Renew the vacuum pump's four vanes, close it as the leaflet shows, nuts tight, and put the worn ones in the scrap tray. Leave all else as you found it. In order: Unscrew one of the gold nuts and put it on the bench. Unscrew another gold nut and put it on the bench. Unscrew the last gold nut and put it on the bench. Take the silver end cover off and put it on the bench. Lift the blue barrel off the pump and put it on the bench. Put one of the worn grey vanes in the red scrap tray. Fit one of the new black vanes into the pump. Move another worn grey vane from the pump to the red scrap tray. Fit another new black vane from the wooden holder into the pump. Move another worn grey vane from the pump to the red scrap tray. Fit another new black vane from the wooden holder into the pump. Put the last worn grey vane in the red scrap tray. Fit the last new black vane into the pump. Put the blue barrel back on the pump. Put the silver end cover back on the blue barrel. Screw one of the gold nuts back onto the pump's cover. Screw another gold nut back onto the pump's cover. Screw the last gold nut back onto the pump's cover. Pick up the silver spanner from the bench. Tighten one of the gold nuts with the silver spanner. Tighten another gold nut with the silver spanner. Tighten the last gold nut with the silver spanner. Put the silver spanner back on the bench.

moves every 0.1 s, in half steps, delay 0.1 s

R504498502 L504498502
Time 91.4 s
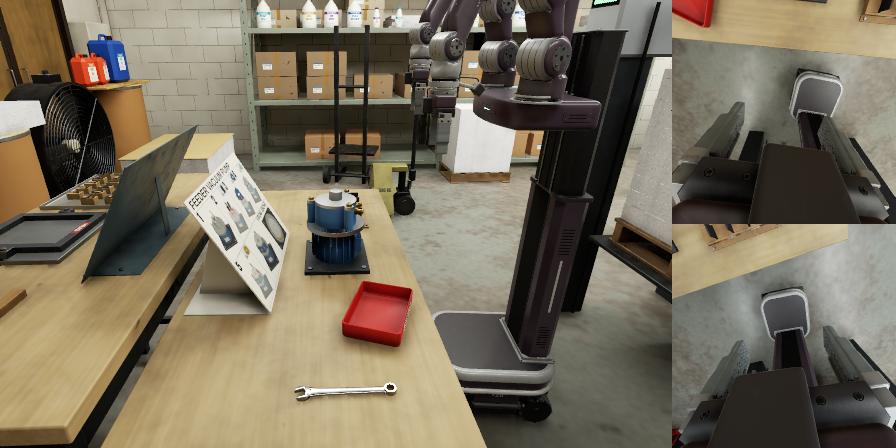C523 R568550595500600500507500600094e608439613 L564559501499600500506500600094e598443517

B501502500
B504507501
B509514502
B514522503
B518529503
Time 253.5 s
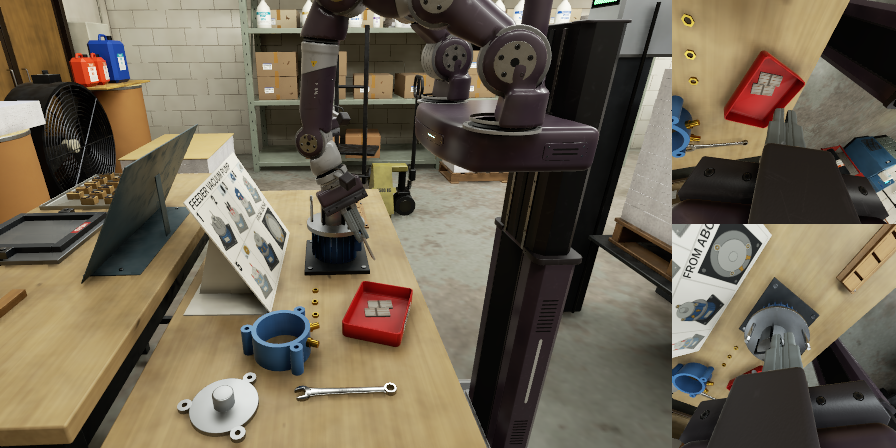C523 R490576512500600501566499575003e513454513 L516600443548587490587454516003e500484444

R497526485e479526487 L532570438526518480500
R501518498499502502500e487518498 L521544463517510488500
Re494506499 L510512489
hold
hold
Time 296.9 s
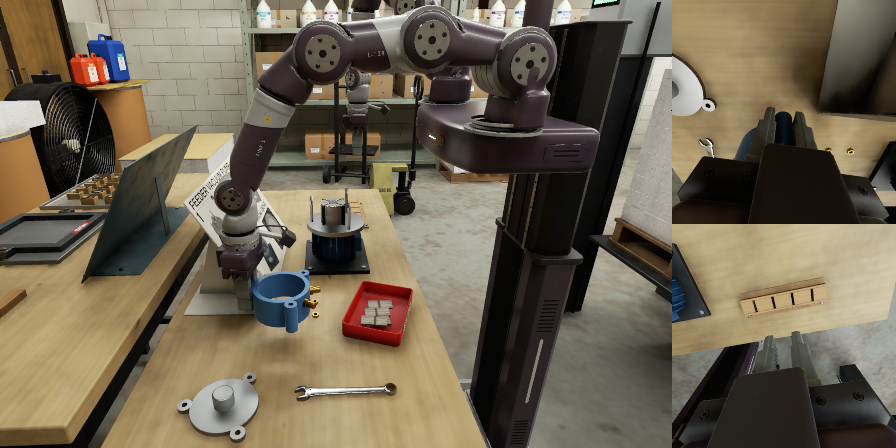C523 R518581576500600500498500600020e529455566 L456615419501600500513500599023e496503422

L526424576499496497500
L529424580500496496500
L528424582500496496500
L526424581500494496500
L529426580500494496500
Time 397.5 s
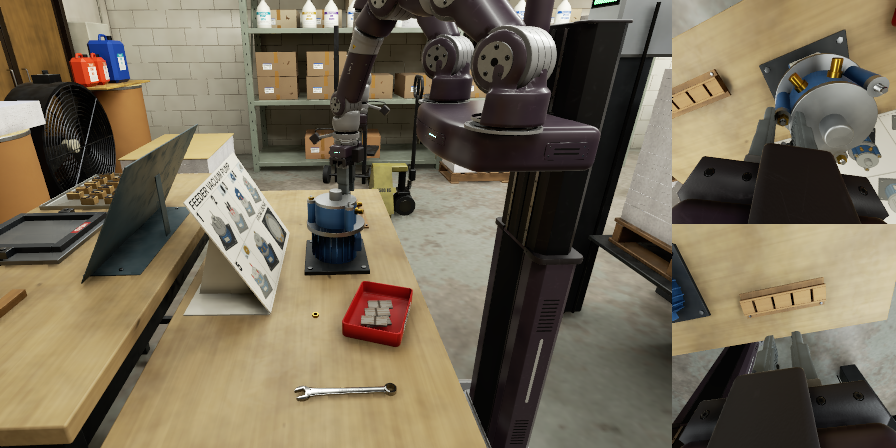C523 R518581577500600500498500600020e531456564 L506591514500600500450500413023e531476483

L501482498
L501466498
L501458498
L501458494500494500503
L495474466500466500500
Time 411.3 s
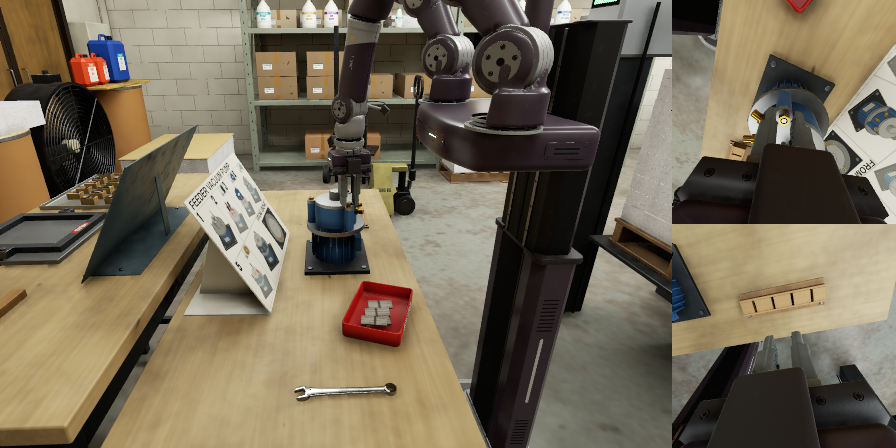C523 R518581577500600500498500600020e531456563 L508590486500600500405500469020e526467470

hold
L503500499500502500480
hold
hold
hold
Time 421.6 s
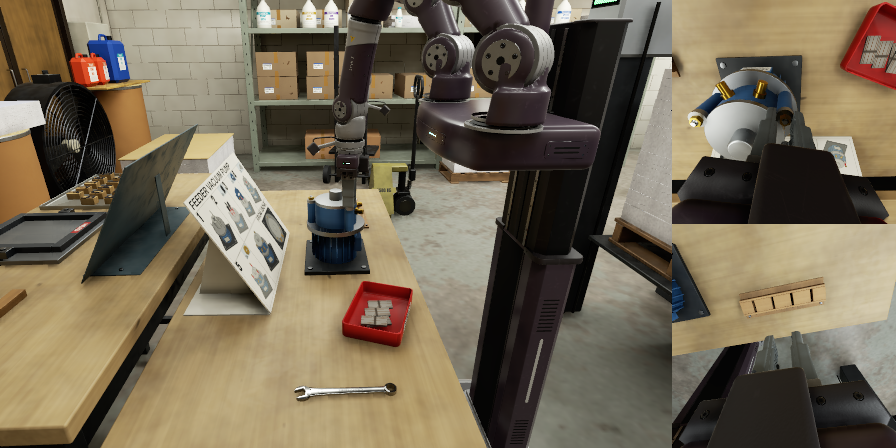C523 R518581577500600500498500600020e531456563 L508590486499600500483500402020e526468471

L501500498500416500500
L503500499500398500500
L503498499500394500500
L503498499499394502500
L502498496499396502500
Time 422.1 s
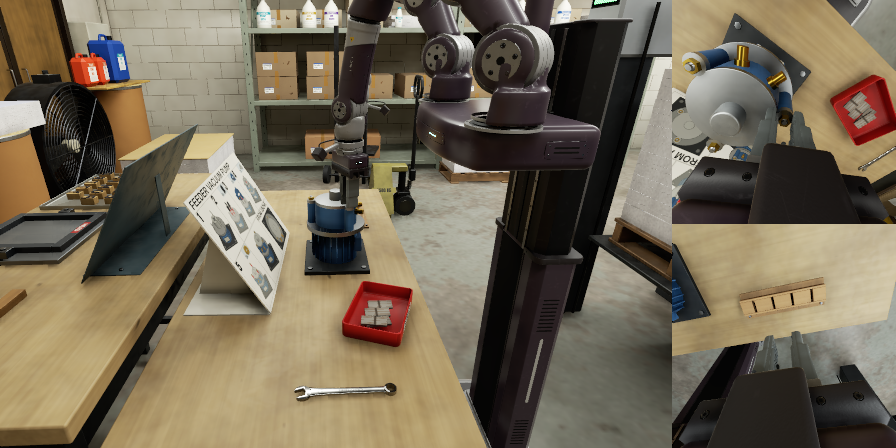C523 R518581577500600500498500600020e531456563 L508590486500600500562500421020e526468471

L502498496500396500500
L503498499500394500500
L503500499500394500500
L501500498500396500500
L501498498500396500500
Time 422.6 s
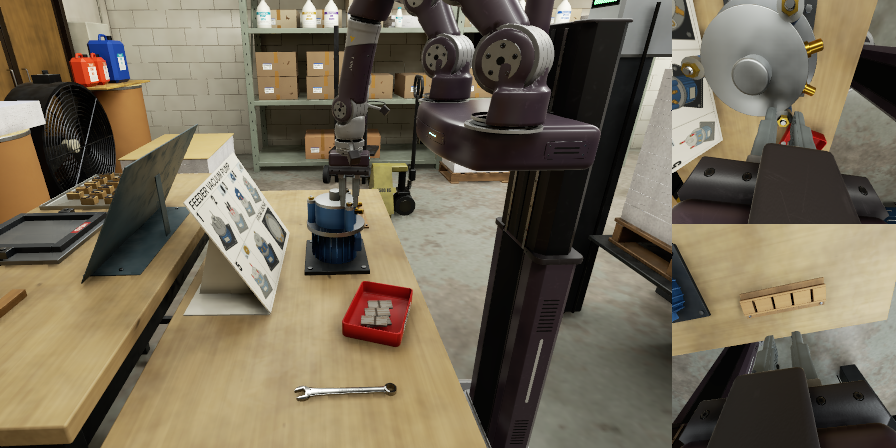C523 R518581577500600500498500600020e531456563 L508590486500600500600500500020e526468471

L504498497500394500500
L504498497500394500500
L501498498500396500500
L501498498500396500500
L503498499500396500500
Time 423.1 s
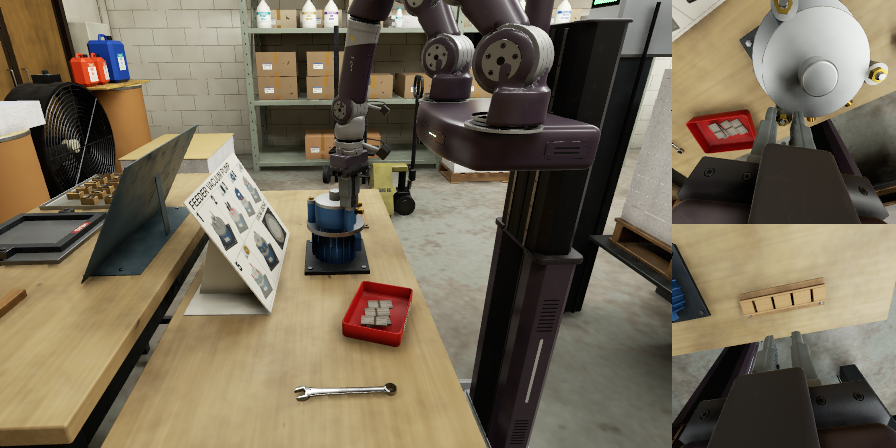C523 R518581577500600500498500600020e531456563 L508590486500600500545500590020e526468470

L504498497500394500500
L502500496500396500500
L501500498499396502500
L503498499499396502500
L503498499500394500500
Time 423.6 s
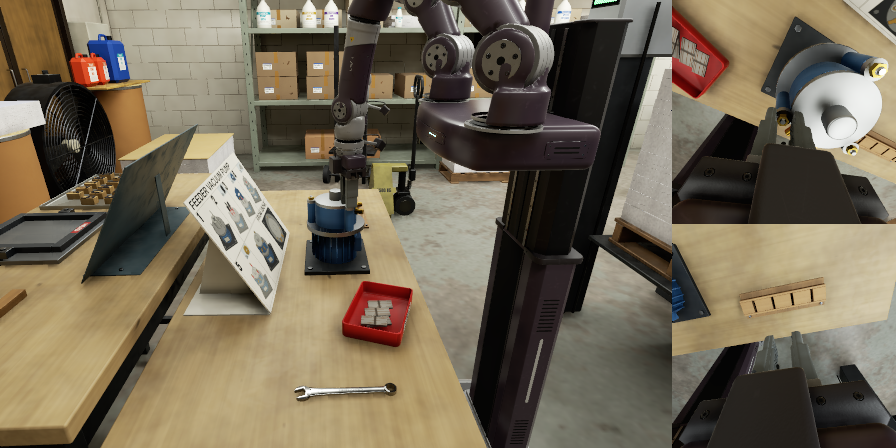C523 R518581577500600500498500600020e531456563 L507591486500600500457500590020e526468471

L501498498500394500500
L502498496500394500500
L504498497500396500500
L503498499499396502500
L501498498499402502500
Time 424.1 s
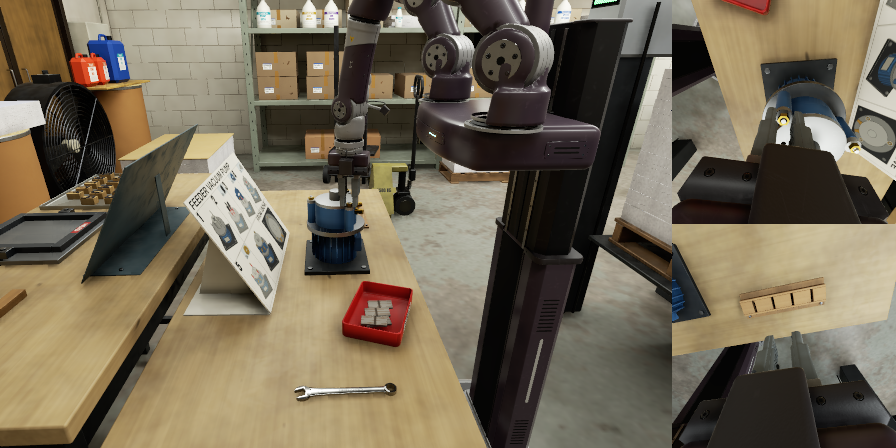C523 R518581577500600500498500600020e531456563 L508590486500600500401500512020e526468470

L501500498500440500500
L503500499500480500500
hold
L501498498500500500480
hold
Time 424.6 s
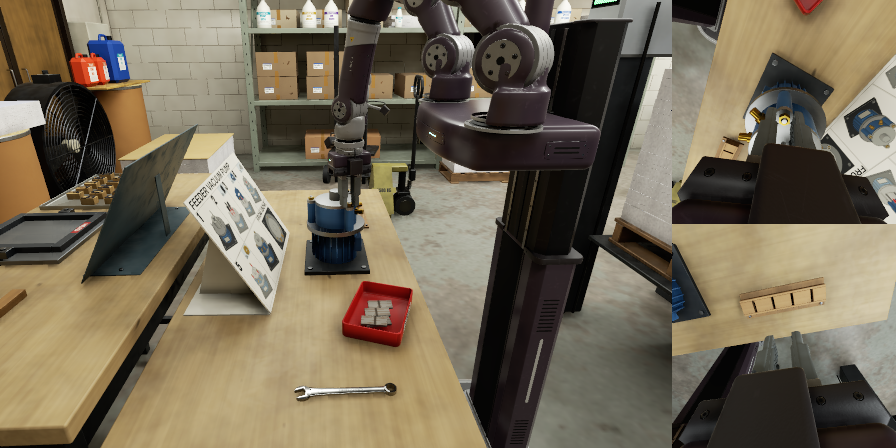C523 R518581577500600500498500600020e531456563 L508591486500600500406500465020e526468471

L504498497
hold
hold
hold
L504498497502546501500
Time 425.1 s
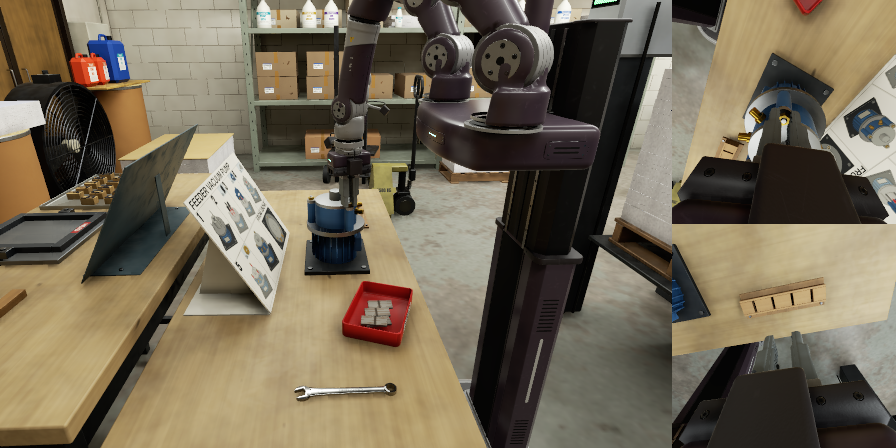C523 R518581577500600500498500600020e531456563 L507590486500600500406500465012e526468471

L504498497502590501500
L504498497500604500500
L501498498500604500500
L501498498501604498500
L501498498501604498500
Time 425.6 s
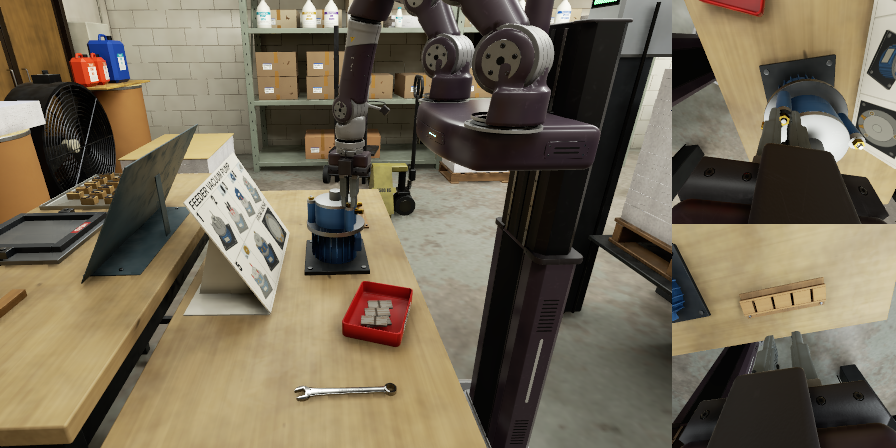C523 R518581577500600500498500600020e531456563 L508591486500600500407500538012e526468471

L501498498500604500500
L501498498500606500500
L500498500500606500500
L500498500500604500500
L500498500501604498500
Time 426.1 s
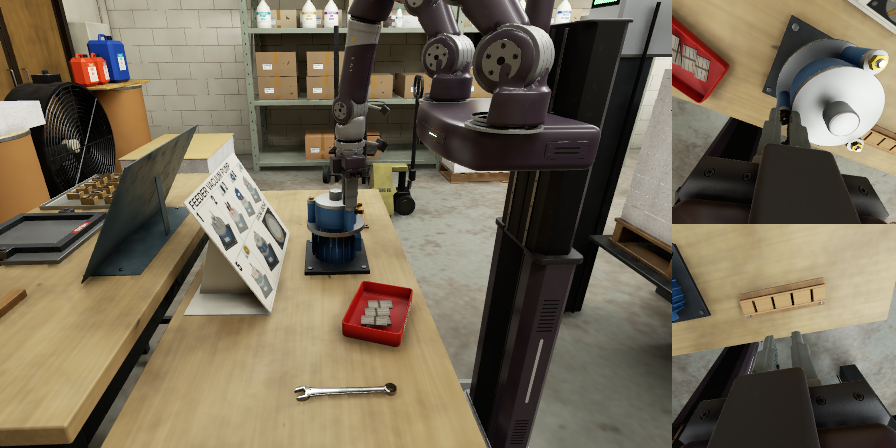C523 R518581577500600500497500600020e531456563 L508591486500600500482500598012e526468471

L500500500501606498500
L499500502502606501500
L499500502502604501500
L499500502502604501500
L501500503503604499500
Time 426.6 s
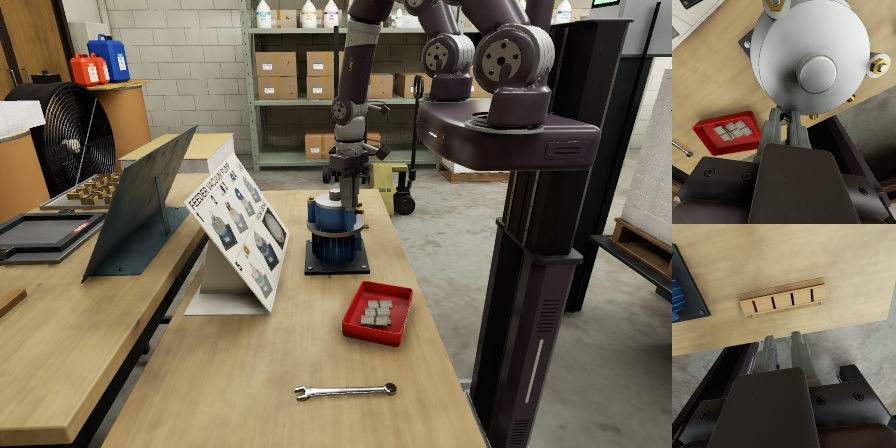C523 R518581576500600500498500600020e531456563 L508591486501600499574500568012e526468471

L501500503503606499500
L501500503502606501500
L501500503502604501500
L503500504503606499500
L503500504503606499500
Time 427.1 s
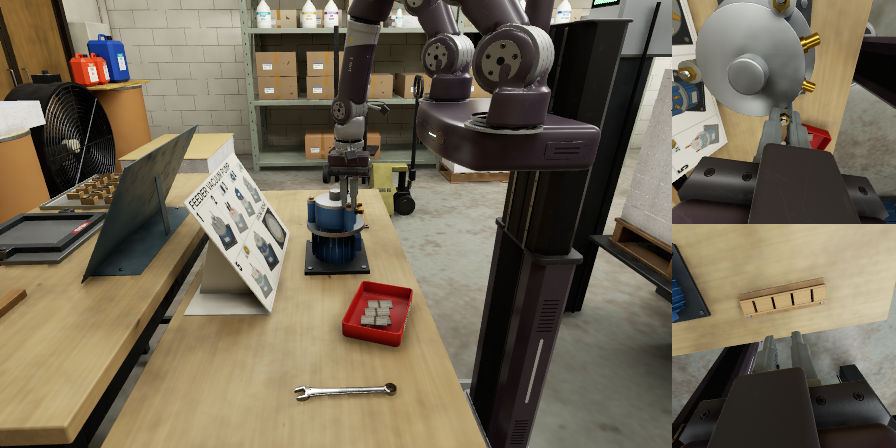C523 R518581576500600500498500600020e531456563 L507591486500600499597500474012e526468471

L504500502503604499500
L504500502503604499500
L504500502503606499500
L504500502503606499500
L504500502502598501510
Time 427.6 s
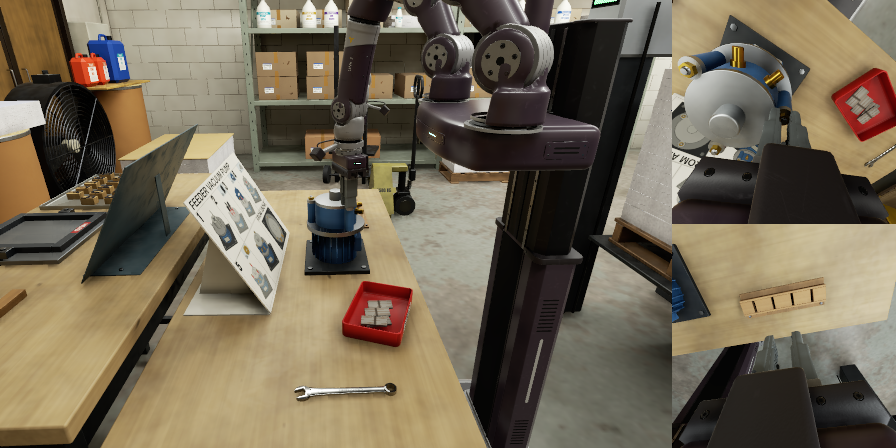C523 R518581577500600500498500600020e531456563 L507591486500600500520499402012e526468470

L504500500500560500508
L504498500501520498500
hold
L501498498502492501500
L501500498500454500500
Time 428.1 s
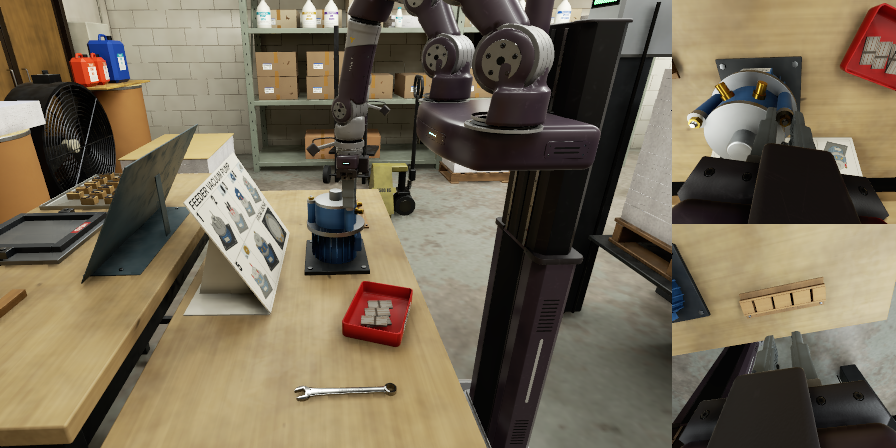C523 R518581577500600500498500600020e531456563 L508591486500600499482500402020e526468471

L501498498500414500500
L501498498499398502500
L504498497499396502500
L504498497500396500500
L501498498500394500500
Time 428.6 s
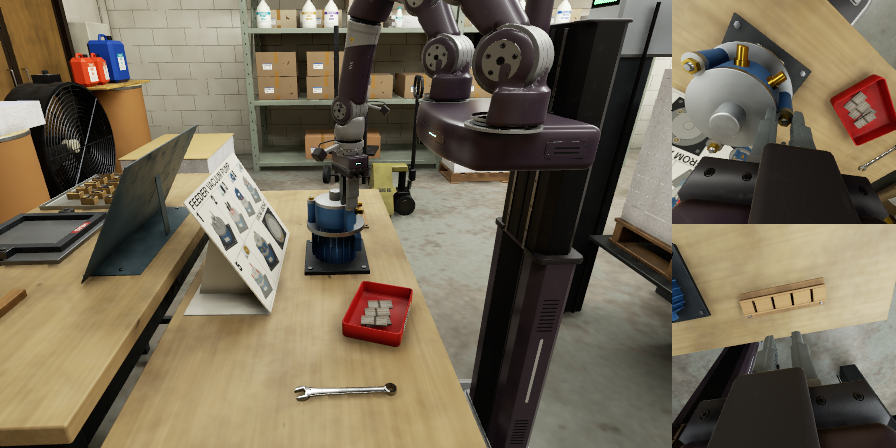C523 R518581577500600500498500600020e531456563 L508591486500600500553500415020e526468471

L501500498499394502500
L503500499499396502500
L503498499500396500500
L501498498500394500500
L502498496500394500500
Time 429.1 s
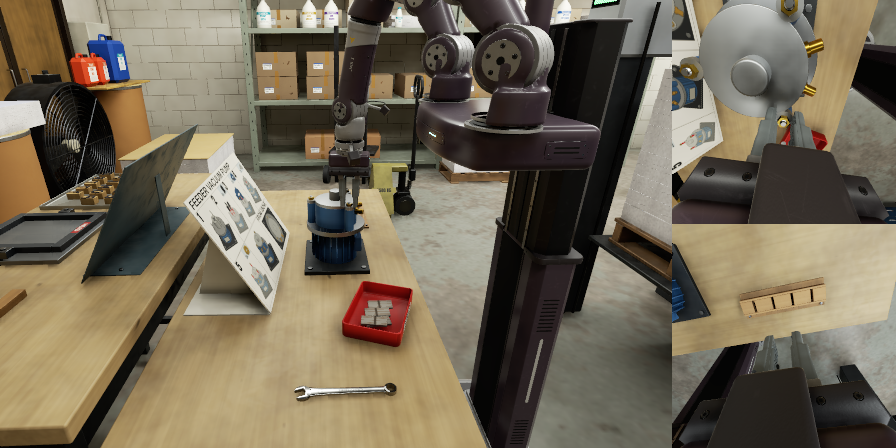C523 R518581577500600500498500600020e531456563 L508591486500600500599500510020e526468470

L504498497500396500500
L503498499500396500500
L503500499500394500500
L501500498500394500500
L501498498500396500500
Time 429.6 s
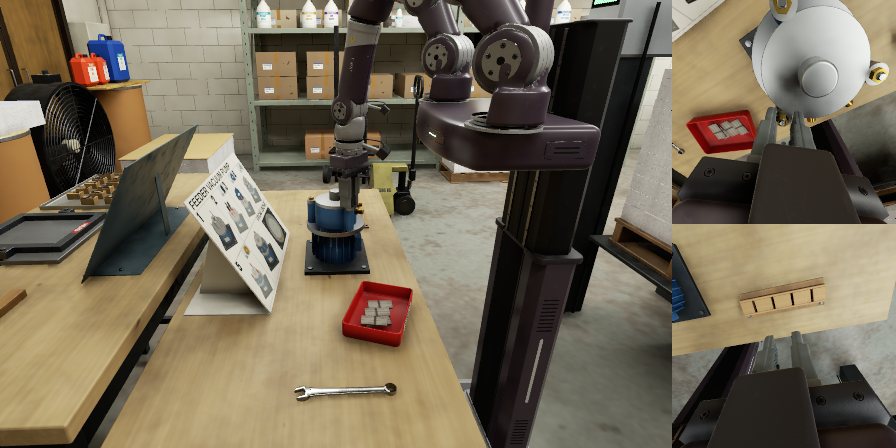C523 R518581577500600500498500600020e531456563 L508591486500600500553500585020e526468470

L502498496499396502500
L504498497499396502500
L503498499500394500500
L501498498500394500500
L501498498500394500500
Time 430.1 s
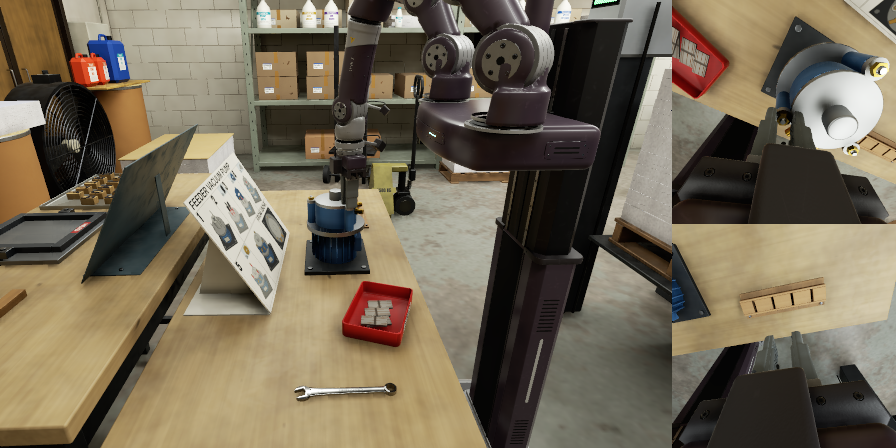C523 R518581577500600500498500600020e531456563 L508591486500600500457500590020e526468471

L503498499500396500500
L503498499499396502500
L502500496499396502500
L501500498499394502500
L503498499500402500500
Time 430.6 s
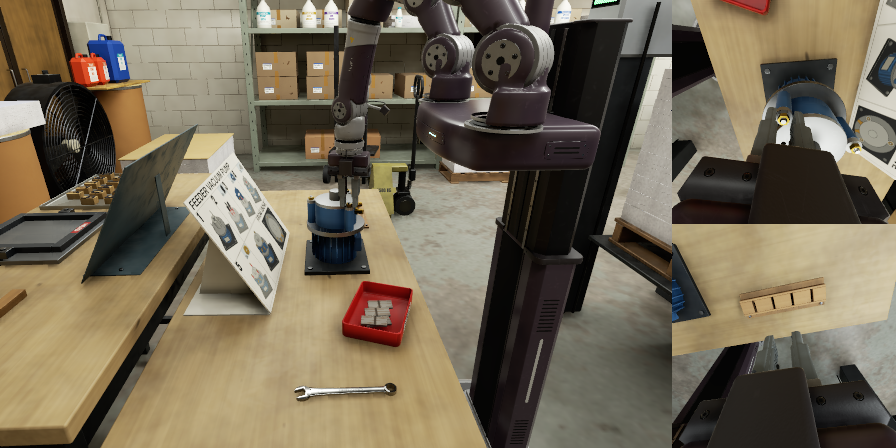C523 R518581577500600500498500600020e531456563 L508591486500600500401500512020e526468471

L503498499500440500500
hold
hold
L502498496502500501480
hold
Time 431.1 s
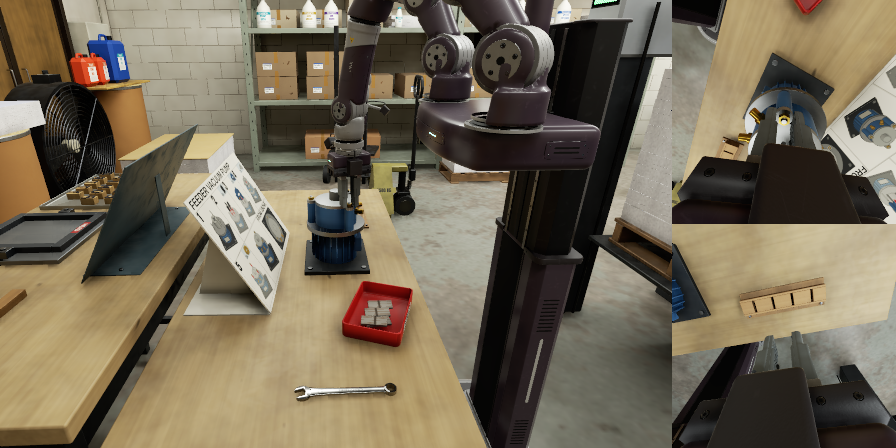C523 R518581577500600500498500600020e531456563 L508591486500600500406500466020e526468471

hold
hold
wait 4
L504500497
hold
hold
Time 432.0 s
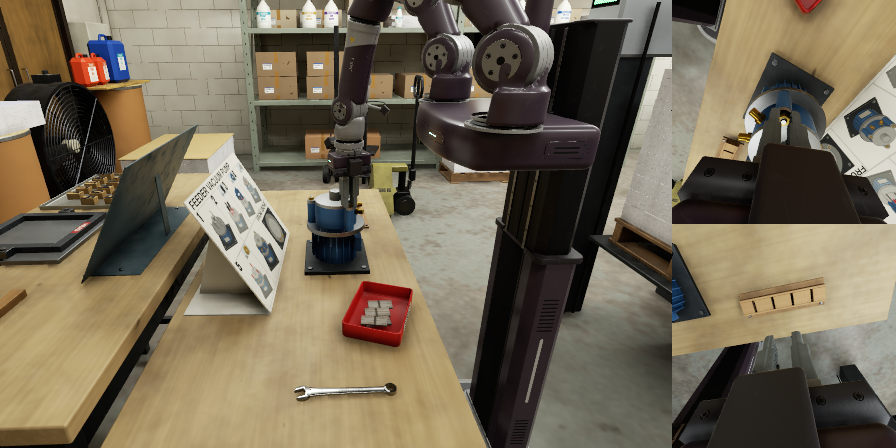C523 R518581577500600500498500600020e531456563 L507591486500600500406500466012e526468470

L504500497500542500500
L504500497500586500500
L504500497500600500500
L504500497500600500500
L504500497500600500500
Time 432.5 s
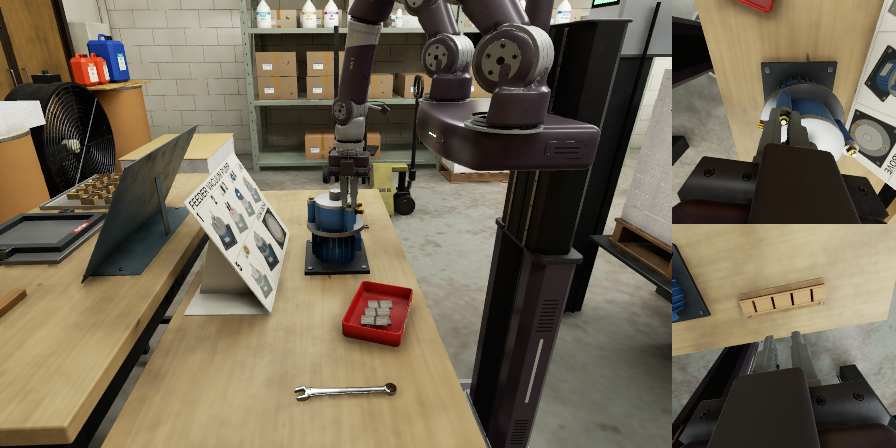C523 R518581577500600500498500600020e531456563 L508591486500600500403500526012e526468470

L502498496501600498500
L502498496501602498500
L501498498500600500500
L501498498500600500500
L501498498500602500500
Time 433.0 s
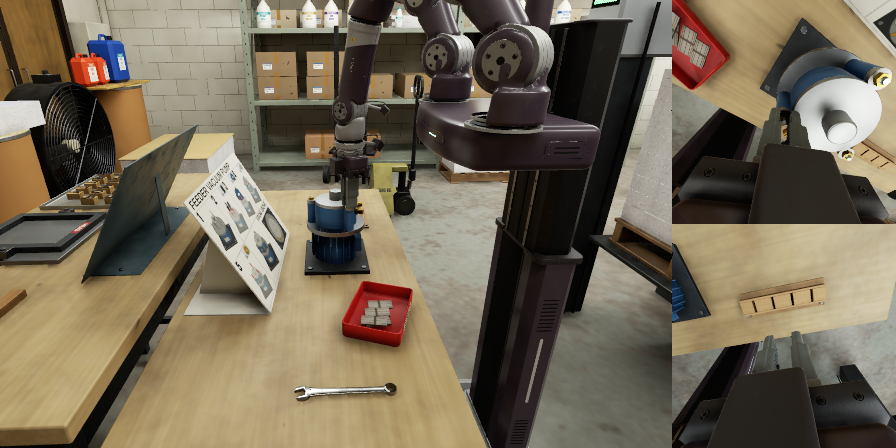C523 R518581577500600500498500600020e531456563 L508591486500600500475500597012e526468470

L501498498500602500500
L501498498500600500500
L501498498500600500500
L502498501501600498500
L502498501501600498500
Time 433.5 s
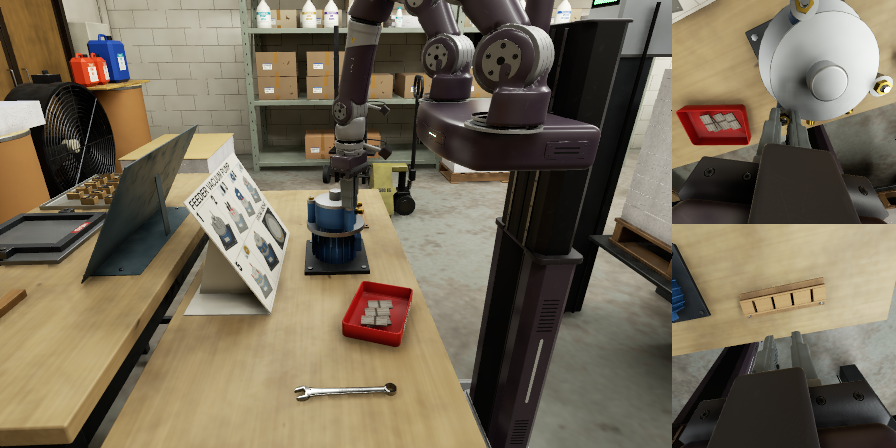C523 R518581576500600500497500600020e531456563 L508591486500600500566500575012e526468470

L502498501502600501500
L502498501502600501500
L502498501503602499500
L502498501501602498500
L504498502500600500500
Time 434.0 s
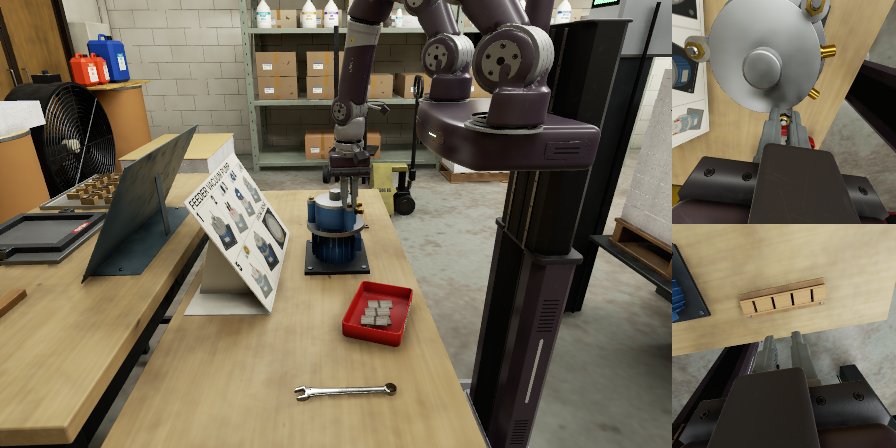C523 R518581576500600500498500600020e531456563 L508591486500600500600500498012e526468470

L504498502502600501500
L504498500503600499500
L504498500501600498500
L504498500501600498500
L504498500501602498500
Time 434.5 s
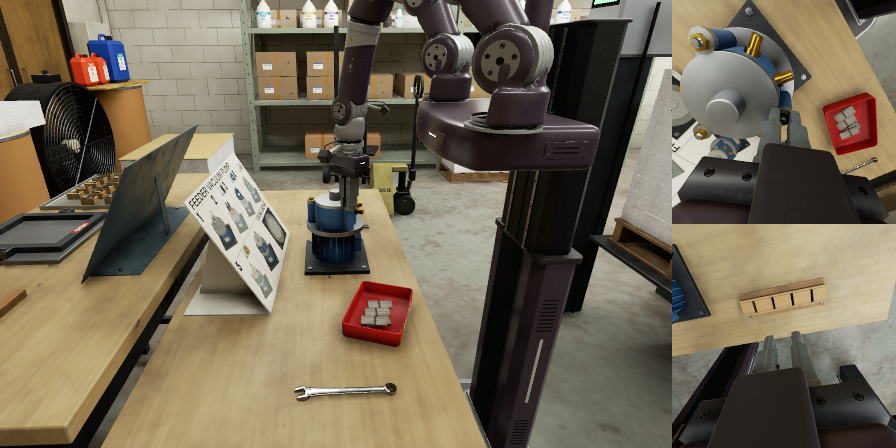C523 R518581577500600500498500600020e531456563 L507591486500600499556500417012e527468470

L504498500501594498500
L504498500501558498500
hold
hold
hold
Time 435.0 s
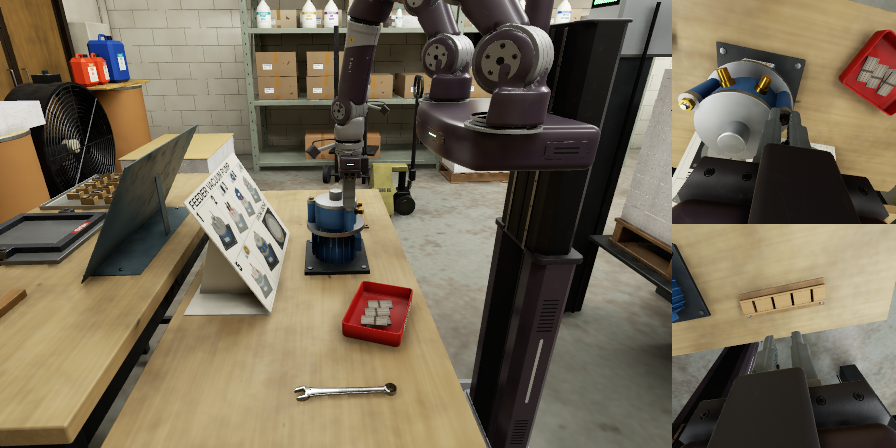C523 R518581577500600500498500600020e531456563 L507591486500600499504499400012e526468471

L505498498502540501500
L504498500502572501500
L505498498501552498500
L503498499501520498500
hold
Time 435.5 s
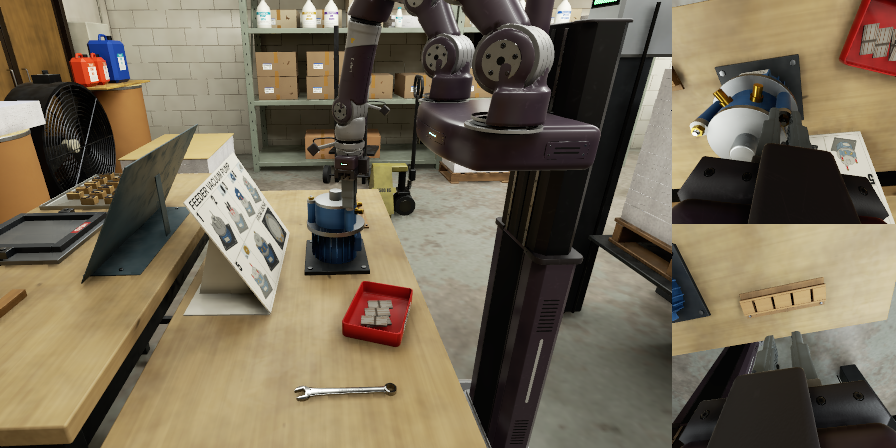C523 R518581577500600500498500600020e531456563 L508591486500600500470500404013e526468470

hold
L503498499500500500511
hold
hold
hold
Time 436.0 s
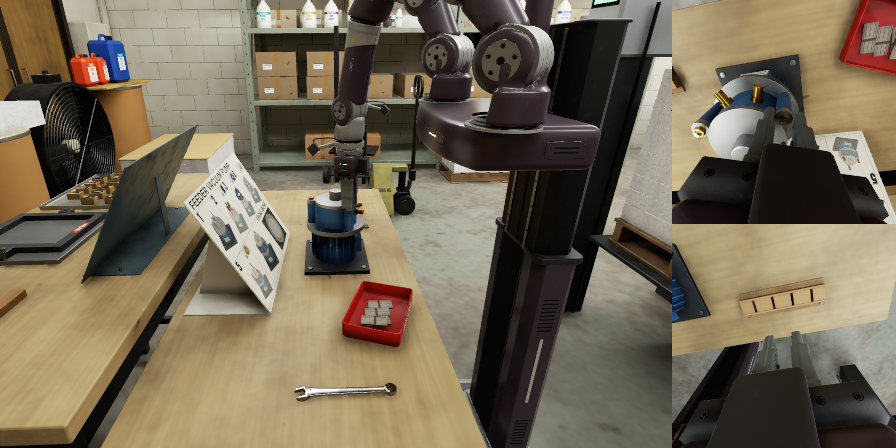C523 R518581577500600500498500600020e531456563 L508591486500600500470500405024e526468470

L502496496
L502480496
L501464498
L503458499
L504460493500494500512
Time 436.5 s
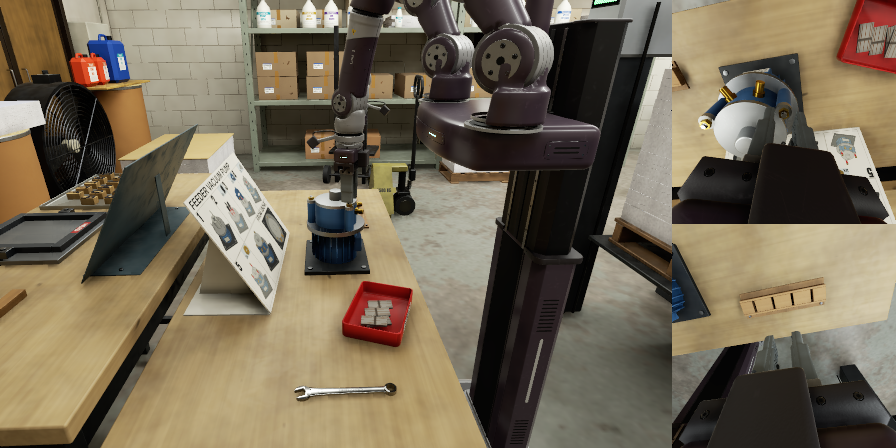C523 R518581577500600500497500600020e531456563 L508586486500600500470500405024e528465469

L502474461500468500500
L504492426500438500500
L506504413500424500500
L507512411498422499500
L506520413498422499500
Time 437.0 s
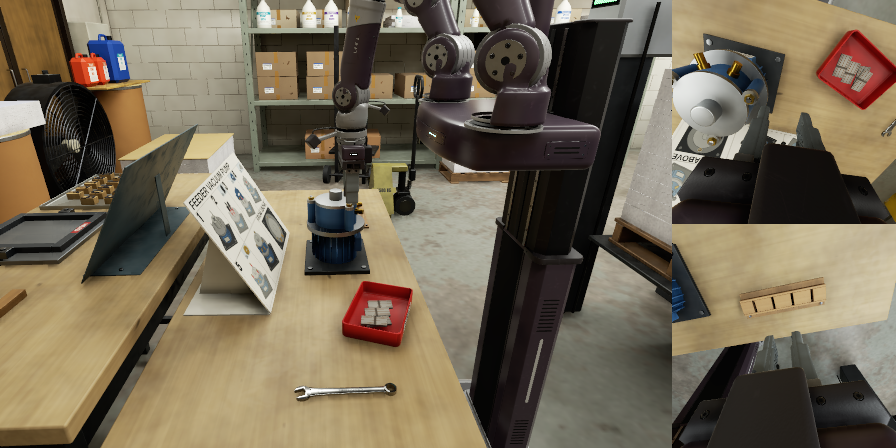C523 R518581576500600500498500600020e531456563 L508583469500600501523501403036e526459458

L507528416497422501500
L506532418497422501500
L506534418498422499500
Re499500502 L505534415500422500500e490532436
Re498500504 L504534417499422502500e510536431
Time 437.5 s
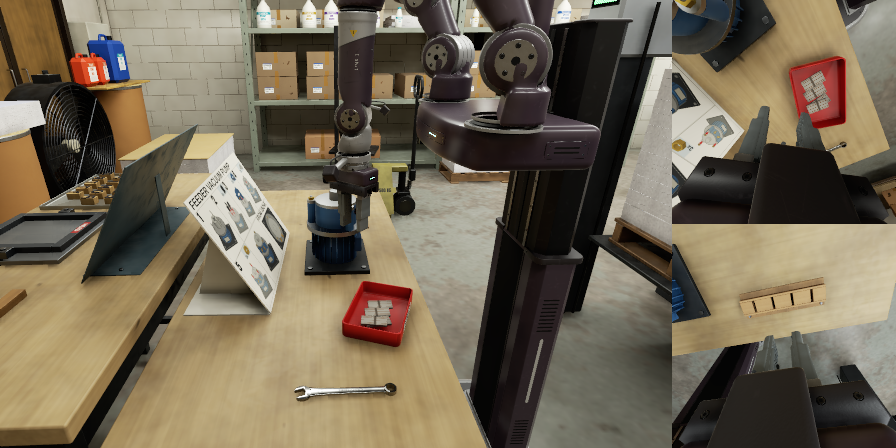C523 R518581577500600500498500600020e531456564 L509592446501600500583500444036e520466443

L509534417499422502500
L509534417497422501500
L506536418497422501500
L506538418498422499500
L508538419500422500500
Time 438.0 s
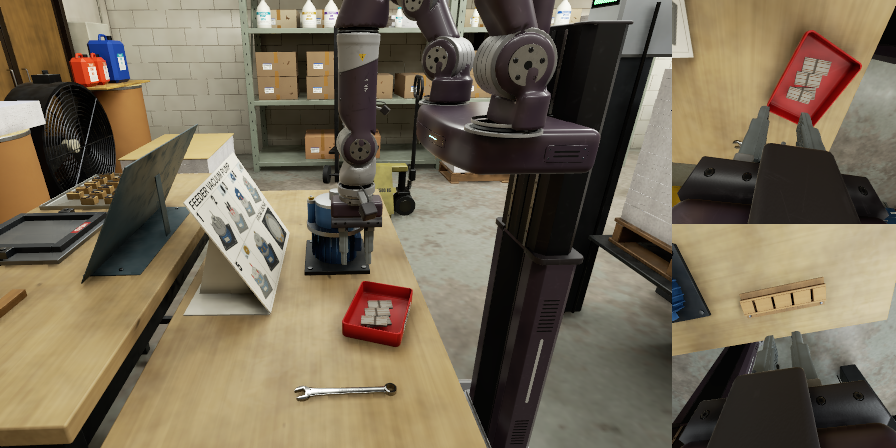C523 R518581577500600500498500600020e531456564 L509600426501600500600499507036e519473428

L509536420499420502500
L512534419497422501500
L508536419497422501500
L506538418497422501500
L506536418498422499500
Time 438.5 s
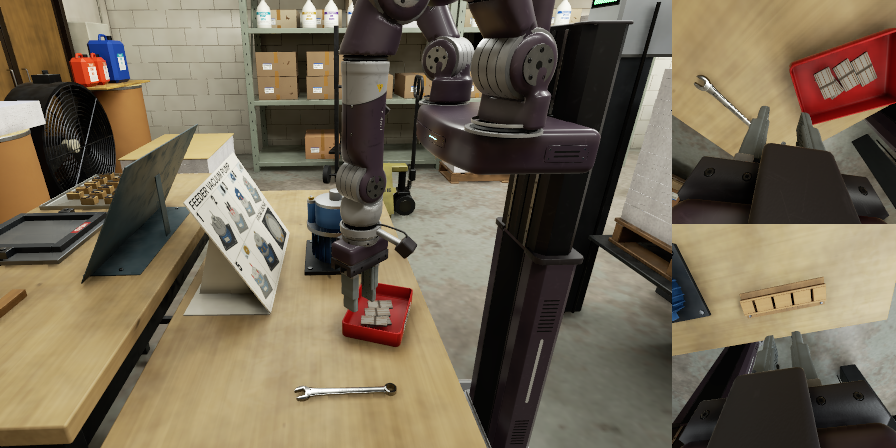C523 R518581576500600500498500600020e531456564 L510610403500600501568499573036e520483409

L507536420498422499500
L507536420497422501500
L506534427497430501500
L506532440498442499500
L504530466498466499500
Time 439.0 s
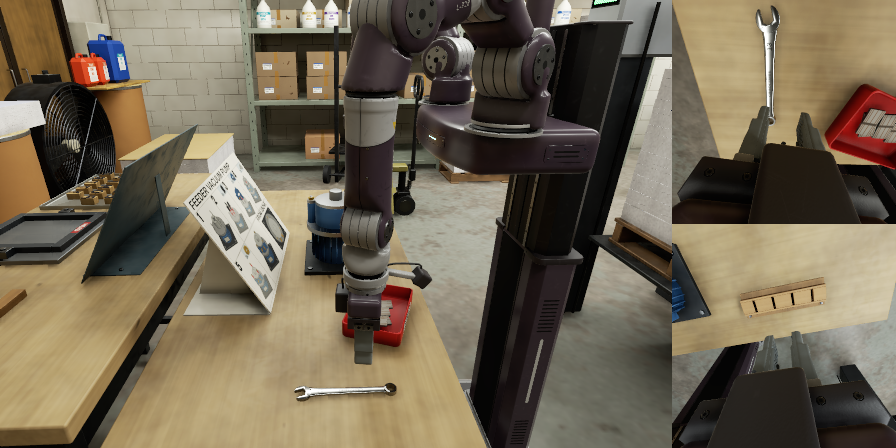C523 R518580576500600500498500600020e531456564 L511619382500600501505499600036e519492389

L502526487497488501500
hold
L502502501
hold
hold
